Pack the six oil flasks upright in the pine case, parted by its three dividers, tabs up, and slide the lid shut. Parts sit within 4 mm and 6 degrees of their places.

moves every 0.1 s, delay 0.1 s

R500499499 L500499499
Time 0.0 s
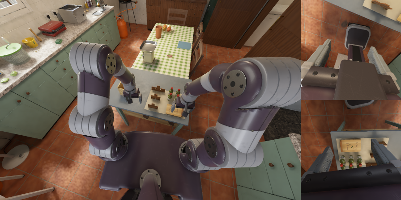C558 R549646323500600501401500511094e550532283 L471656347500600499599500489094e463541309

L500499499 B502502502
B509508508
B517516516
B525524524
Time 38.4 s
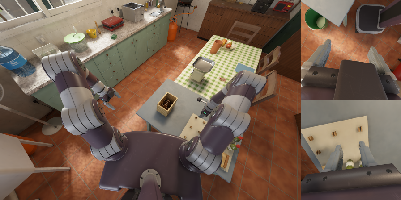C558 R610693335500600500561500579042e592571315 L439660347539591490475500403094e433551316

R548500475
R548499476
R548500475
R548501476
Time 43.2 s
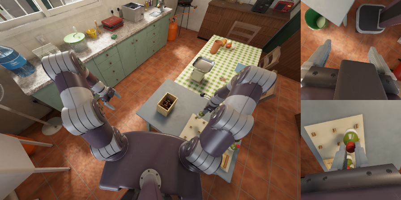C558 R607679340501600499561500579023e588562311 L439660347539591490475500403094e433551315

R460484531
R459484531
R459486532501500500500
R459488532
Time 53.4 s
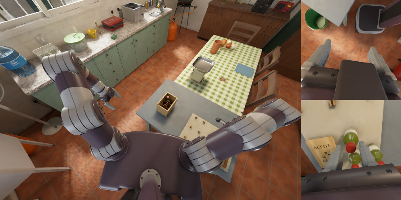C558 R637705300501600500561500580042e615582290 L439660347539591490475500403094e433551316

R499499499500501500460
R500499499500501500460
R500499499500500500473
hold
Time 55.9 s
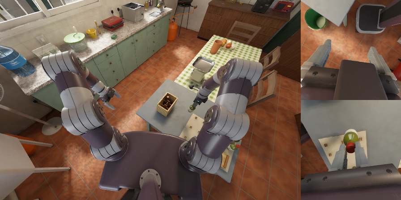C558 R586670351501600500561500579023e571556313 L439660347539591490475500403094e434551316

R462495537
R462497537
R462498537
R464499534
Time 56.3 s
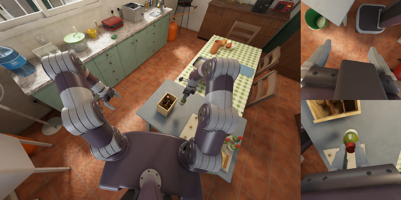C558 R570668367501600500561499579023e561560320 L439661347539591490475500403094e434551315

R469499529
R478499521
R487499512
R494499505
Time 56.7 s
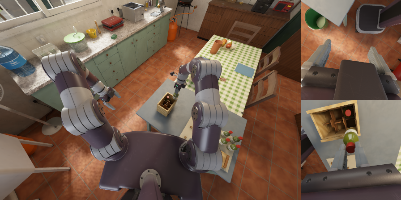C558 R557668380501600500561499579023e554566326 L439661347539591490475500403094e434551315

R499499501
hold
hold
hold
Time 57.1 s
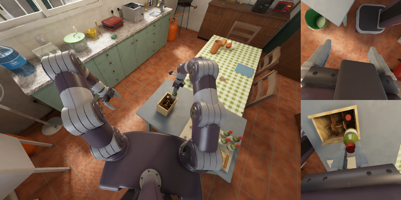C558 R555668382501600501561499579023e553567327 L439661347539591490475500403094e434551315

hold
hold
R501499498
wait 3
R502506499500500501500
R502515499
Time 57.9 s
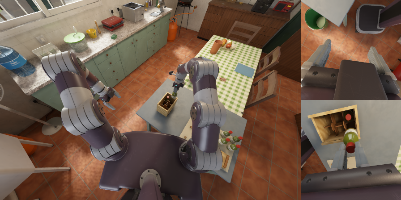C558 R555668381501600500561499579023e553567327 L439661347539591490475500403094e434551315

R501523499
R501528499500500500500
R501530499
R500531498
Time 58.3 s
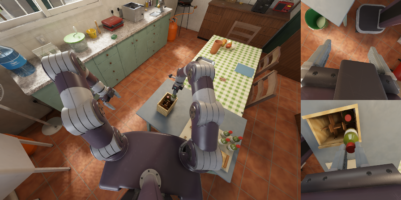C558 R556678382500600500561500579023e553574330 L439661347539591490475500403094e434551315

R500531498
R500531498
R501530499
R501529499
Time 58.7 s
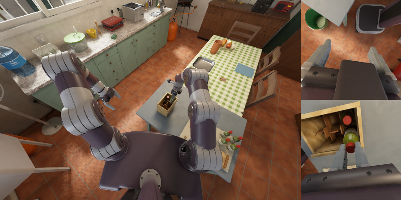C558 R555692381500600500561500579023e554585334 L439661347539591490475500403094e434551315

R500523499
R500517499
R500511499
R501506498
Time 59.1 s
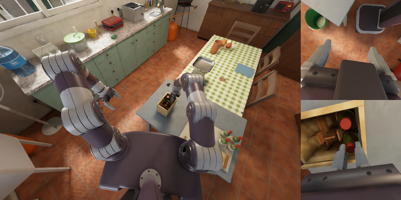C558 R555704382500600500561500579023e554594335 L439661347539591490475500403094e434551315

R501502498
hold
R500500499
hold
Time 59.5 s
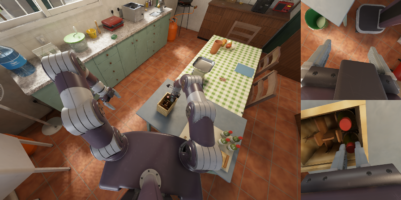C558 R556705382500600500561500579023e554596336 L439661347539591490475500403094e434551315

R501499499
hold
hold
hold
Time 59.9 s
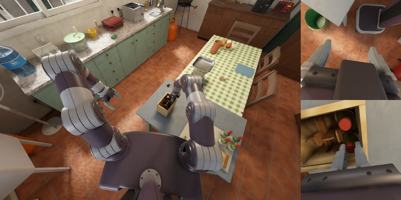C558 R556705382500600500561500579023e554596336 L439661347539591490475500403094e434551315

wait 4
R501498499500500500510
R501499499500500500506
R500499499
R500495499
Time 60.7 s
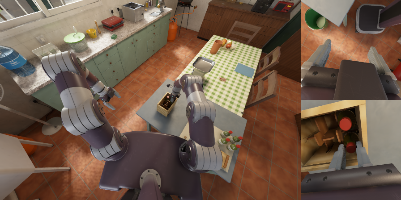C558 R556705382500600500561500579029e554596336 L439661347539591490475500403094e434551315

R500488499
R501478498
R503469497
R510470492
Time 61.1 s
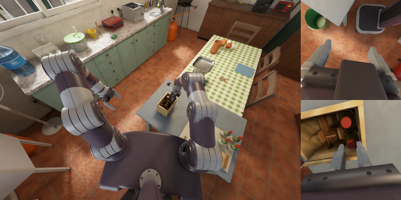C558 R556699381500600500561500579029e554591335 L439661347539591490475500403094e434551315

R518479486500500500513
R528489480
R537496473
R542499469
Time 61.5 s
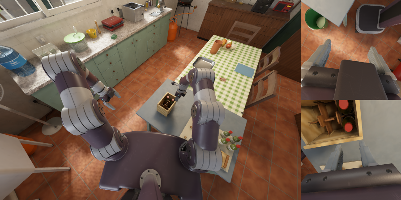C558 R565691375500600501561499579042e559581331 L439661347539591490475500403094e434551315

R544500468
R544500468
R544500468
R544501468
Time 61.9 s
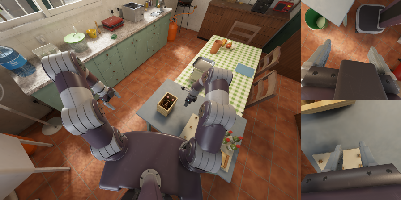C558 R584691361500600501561500579042e571576326 L439660347539591490475500403094e434551315

R544501468
R544500468
R543500468
R544501468
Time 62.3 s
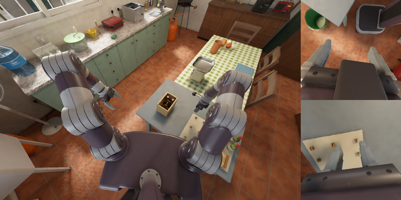C558 R603692347500600500561500579042e584574319 L439660347539591490475500403094e434551315

R544501468
R544500468
R544500469
R544501469
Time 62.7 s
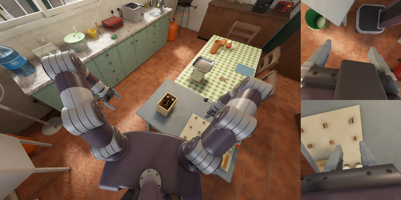C558 R622692334500600500561500579042e597574310 L439660347539591490475500403094e433551316

R544501468
R544500468
R543500468
R544500468500500498500
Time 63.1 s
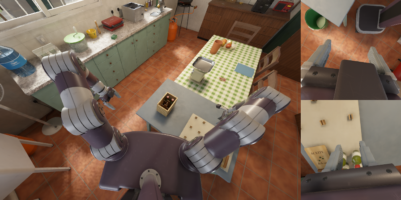C558 R641693320500600500561500579042e608577299 L439660347539591490475500403094e433551316

R544501468
R540505471
R534510475
R524514483
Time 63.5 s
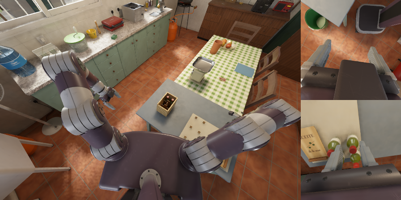C558 R659694307500600500561499579042e617583290 L439660347539591490475500403094e433551316

R512514491
R504510496
hold
hold
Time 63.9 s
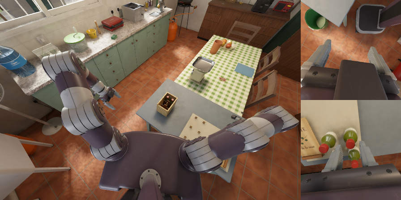C558 R664700303501600500561500579042e620590286 L439660347539591490475500403094e433551316

hold
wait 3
R499499500
hold
hold
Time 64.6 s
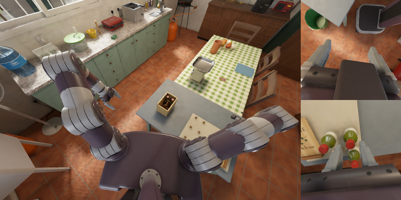C558 R664700304501600500561499579042e621590287 L439660347539591490475500403094e433551316

R499499499
R498505499
R498511498
R499511498
R500508498
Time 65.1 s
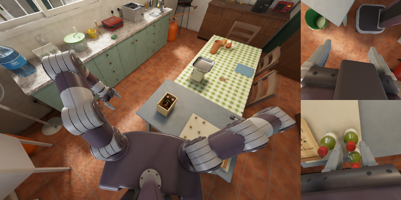C558 R663703303501600500561499579042e621592287 L439660347539591490475500403094e433551316

R500504499
hold
hold
R498499499500500500460
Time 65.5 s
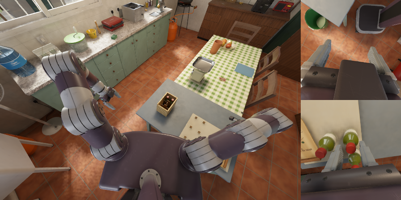C558 R664705303501600500561499579042e621595287 L439660347539591490475500403094e433551316

R499499499500500500460
R499498499500500500470
hold
hold
hold
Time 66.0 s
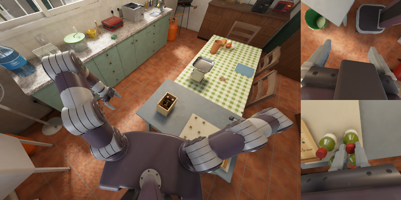C558 R663705303501600500561500579023e621595287 L439660347539591490475500403094e433551316

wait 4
R499489499
R498479500
R494469503
R487462506
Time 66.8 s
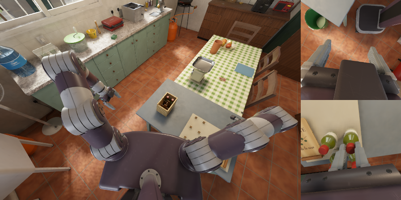C558 R663700303501600500561499579023e620591286 L439660347539592490475500403094e433551316

R475466513
R464475520
R457482524
R453486526
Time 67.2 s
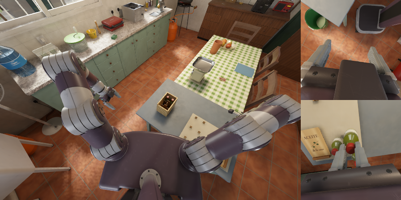C558 R651687311502600500561499579023e614576290 L439660347539592490475500403094e433551316

R451487527
R451487527
R451487526
R451487527
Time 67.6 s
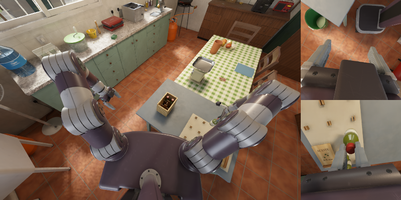C558 R631682323502600500561499579023e602567298 L439660347539592490475500403094e433551316

R451488527
R452488527
R452488527
R452488527
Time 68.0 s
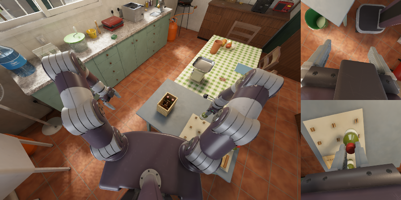C558 R610677335502600500561499579023e589561306 L439660347539591490475500403094e433551316

R452488527
R452488527
R452489527
R452490528
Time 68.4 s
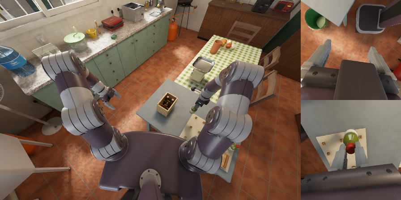C558 R589672348502600500561499579023e575558311 L439660347539591490475500403094e434551316

R451491528
R451493527
R452494528
R452496528
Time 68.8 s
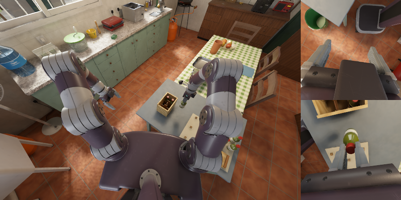C558 R568669360501600500561499579023e562558316 L439661347539591490475500403094e434551315

R451497528
R452498528
R455499526
R460499523
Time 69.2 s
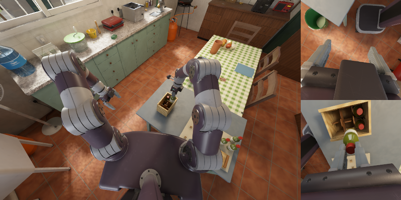C558 R548668373501600500561500579023e550562322 L439661347539591490475500403094e434551315

R471499516
R482499509
R492499504
hold
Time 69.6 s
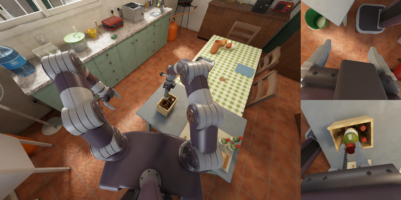C558 R537668379501600500561499579023e543567325 L439661347539591490475500403094e434551315

hold
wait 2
R500498499
R501502499
R502510499500499501500
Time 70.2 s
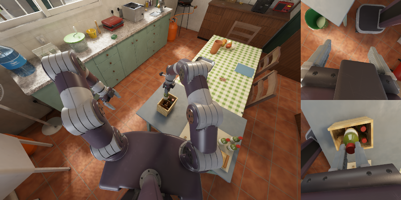C558 R536668380501600500561499579023e542567326 L439661347539591490475500403094e434551315

R502519499
R502526499
R501530499500500500500
R501531498
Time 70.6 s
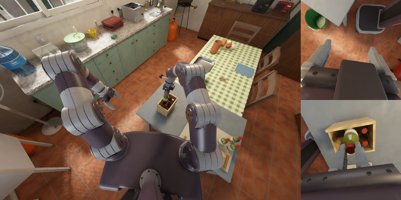C558 R537677380500600500560500580023e543573328 L439661347539591490475500403094e434551315

R501531498
R501531498
R500531499
R500530499
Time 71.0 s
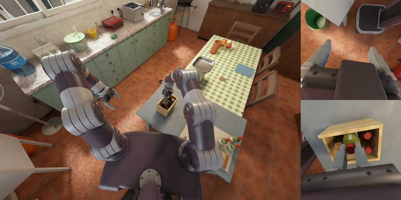C558 R537691380500600499560500580023e542584332 L439661347539591490475500403094e434551315

R501526499
R501520499
R501514499
R500509498
